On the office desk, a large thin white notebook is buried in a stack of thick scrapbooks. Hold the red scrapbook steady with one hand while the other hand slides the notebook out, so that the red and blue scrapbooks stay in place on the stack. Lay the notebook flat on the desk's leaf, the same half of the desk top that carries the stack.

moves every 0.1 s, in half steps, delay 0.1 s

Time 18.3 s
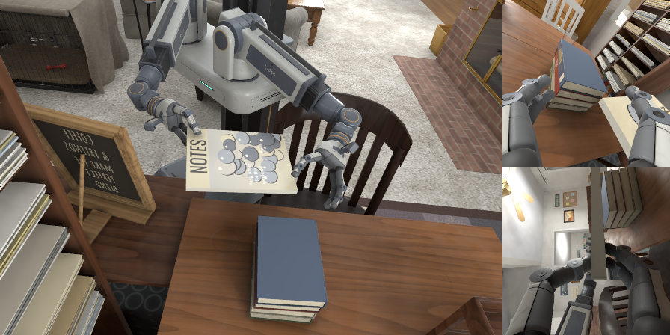C544 R479631416575498434504600501011t500504632i512531647m488533648e437627480 L554642385454521413427436524094t500561646i512448647m488451647e564625453

R527468457499510492500 L505482511514500536500t500491500i500504500m500505500
R527472453499510492500 L499484510514500536500t500491500i500504500
R526480446497512494500 L495486506516500536500t500491500
R526484440497514494500 L492488503517500534500t500500499i500503500m500502500
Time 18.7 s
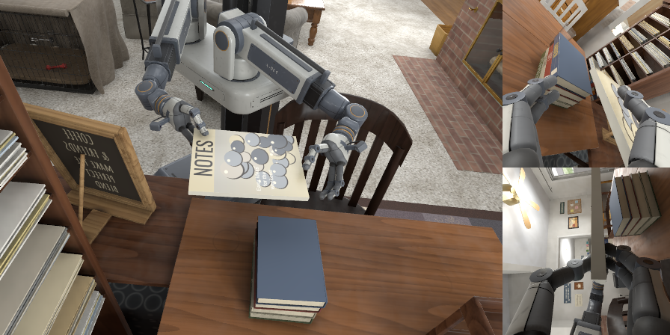C544 R484626407570495429507600500011t500504632i512531647m488533648e443624474 L554639387450518415444419516082t500552646i512452647m488454647e566623454

R525490436497514494500 L486488501517500534500t500493500i500510500m500509500
R523496432497514494500 L480490496517500534500t500497500i500501500m500500499
R524504426497514494500 L475490491517500534500t500493500i500504500m500503500
R524510422497514494500 L471490487516500536500t500499500i500496500m500496500
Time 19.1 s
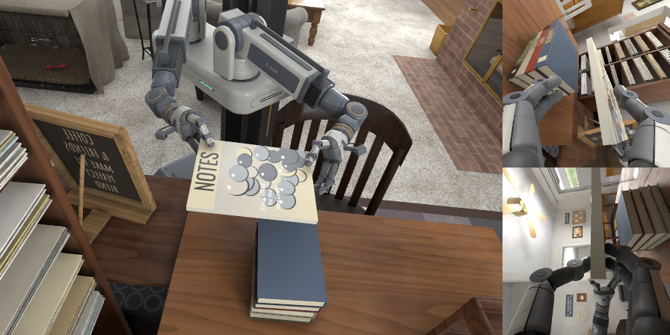C544 R489624392563492423510599497011t500504632i512531647m488533648e451625463 L550636387446515417466406505073t500547646i512457647m488457646e565622452

R522518424497512494500 L468490481515502534500
R520522426497508494500 L464490476511502531500m500497500
R517524433495504493500 L466488474507500527500
R512524443 L468488475506500523500
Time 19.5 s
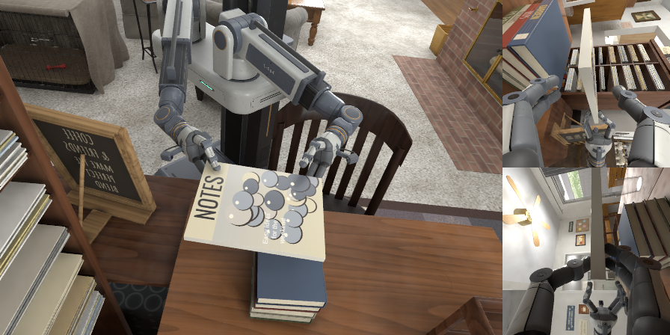C544 R493629376558488419513599495011t500504632i512531647m488533648e457631449 L542633382443509418488401497075t500547646i512454647m488455647e560623448

R508522459496500496500 L474488479504500517500
R505518470498498496500 L482492484501500510500
R504510484 L491496491499500506500
hold
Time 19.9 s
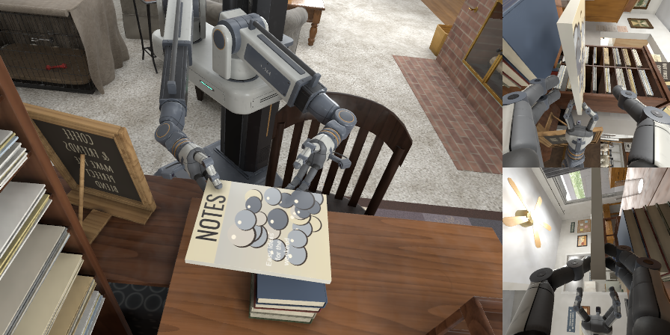C544 R494632370558487420515599495011t500504632i512531647m488533648e458635442 L538631379442505419497400495076t500547646i512454647m488454646e557623446

hold
hold
R507500507496500498500 L499504492502498500500
R512500515 L496506483504498500500
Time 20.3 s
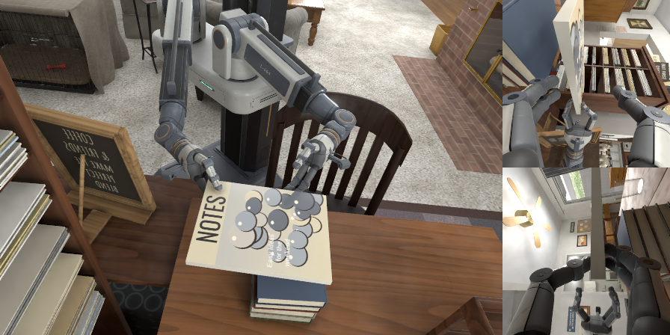C544 R494632370558487420515599494011t500504632i512531647m488533648e458635443 L537631378443506418497400495076t500547646i512454647m488454646e557623445

R518500522 L491508475
R521500526 L487508470502500500500
R521500526 L485506472502500500500
R520500524 L485506474
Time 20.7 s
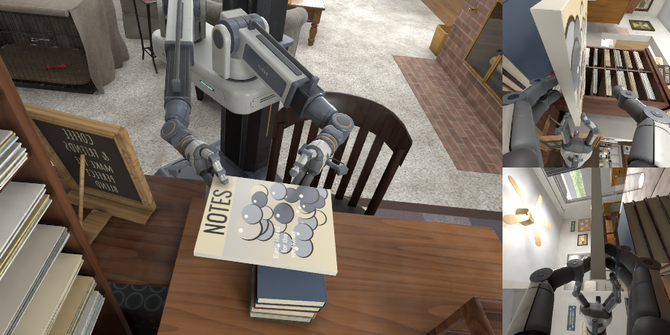C544 R498632376558486420515599494011t500504632i512531647m488533648e461635448 L535632373443507418497400493076t500547646i512454647m488454646e555623441

R516502520 L488504481
R511502513 L493504485
R505500507
L498504498
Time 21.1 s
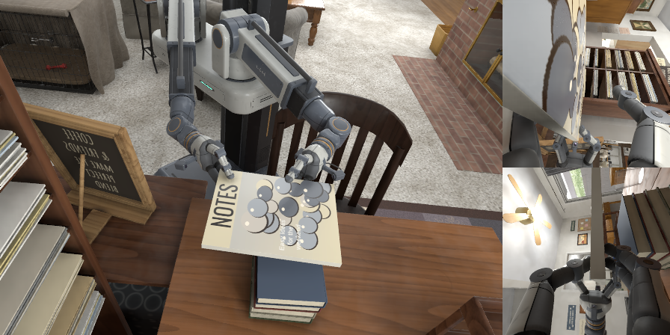C544 R500632379558486420515599494011t500504632i512531647m488533648e463635451 L533632370443507418497400493076t500547646i512454647m488454646e554623438

L500502500
hold
L502502498
hold
R502502498
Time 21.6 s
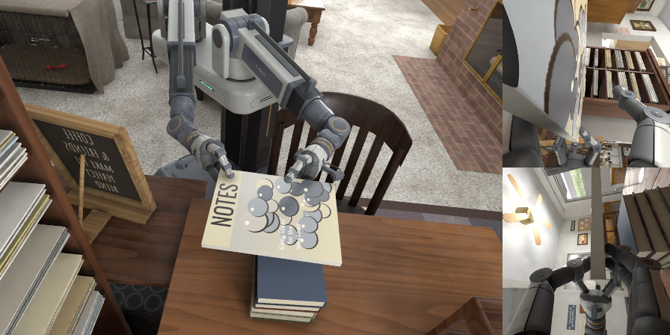C544 R500632379558486420515599494011t500504632i512531647m488533648e463635451 L532632370443507418497400493076t500547646i512454647m488454646e553623438

hold
hold
hold
Lt500481500i500515500m500514500
Lt500483501
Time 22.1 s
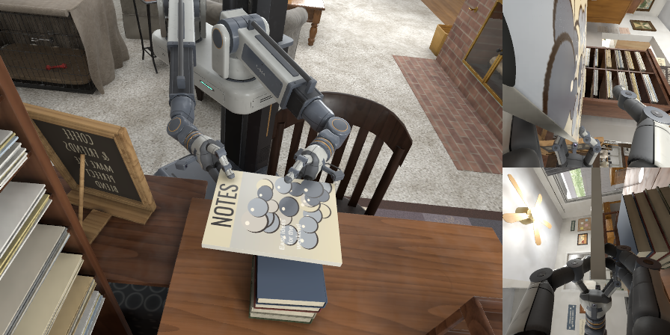C544 R500632379558486420515599494011t500504632i512531647m488533648e463635451 L532632370443507418497400493071t500544646i512456647m488456647e553623438

Lt500474495i500514500m500513500
Lt500474492i500512500m500512500
Lt500475490m500509500
Lt500477488
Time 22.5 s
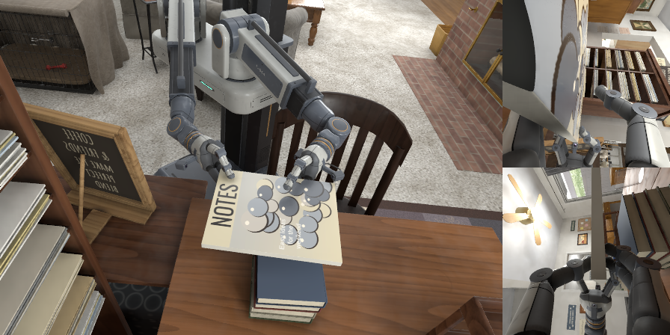C544 R500632379558486420515599494011t500504632i512531647m488532648e463635451 L532632370443507418497400493024t500513640i512472647m488472647e553623438

Lt500479486m500507500
Lt500482487m500508500
Lt500484487i500502499m500510499
Lt500485486i500506498m500513497
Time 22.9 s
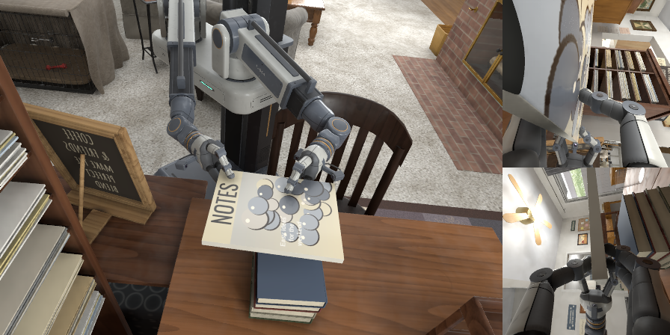C544 R500632379558486420515599494010t500504632i512530647m488532648e463635451 L532632370443507418497400493008t500496630i512472648m488471648e553623438

Lt500485487i500509497m500516496
R500502500 Lt500486487i500513496
R500502500502500500500t500510492i500489498m500487498 Li500516496
Rt500503497i500496499m500495499
Rt500499500i500501500m500501500 L502502498500500500500
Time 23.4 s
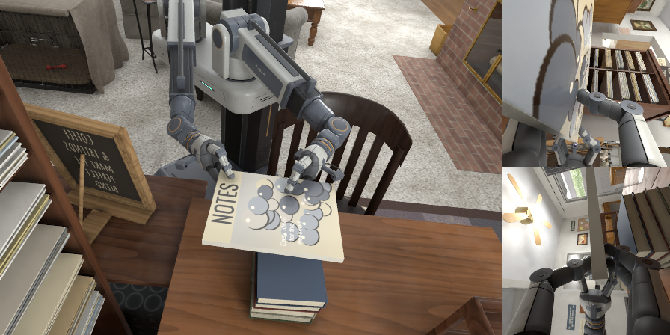C544 R500632379558488419514599495010t500504632i512530648m488533648e463634452 L532632370443508418497400493006t500495630i512472647m488471648e553623438

Rt500498500i500502500m500502500
Rt500497501i500503500m500503500
Rt500497501i500504500m500504500
Rt500472509i500510499m500511499
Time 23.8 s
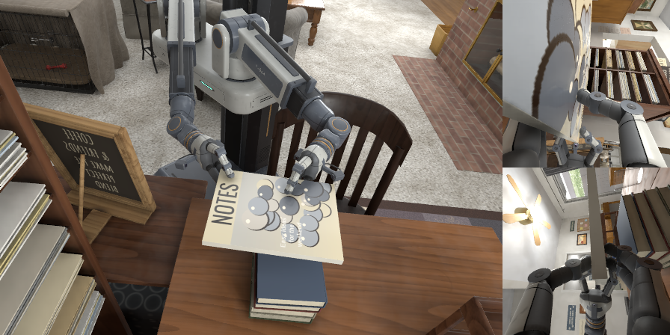C544 R500632379558487419515599494016t500501633i512533648m488536648e463634452 L532632370443508418497400492007t500495630i512472647m488471648e553623438

Rt500467512i500515499m500515499
Rt500466510i500510499m500510499
Rt500476504i500504499m500502499
Rt500485502i500498500m500496500
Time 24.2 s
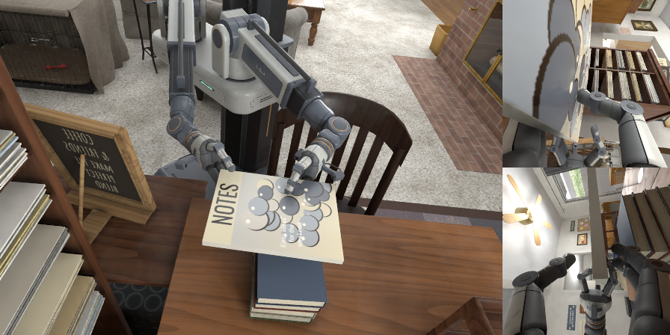C544 R500632379558487420515599494061t500468645i512545647m488548647e463634452 L532632370443508418497400492007t500495630i512472647m488471648e553623438

Ri500498500
Rm500497500
Rt500498500
R500504500
R493506511
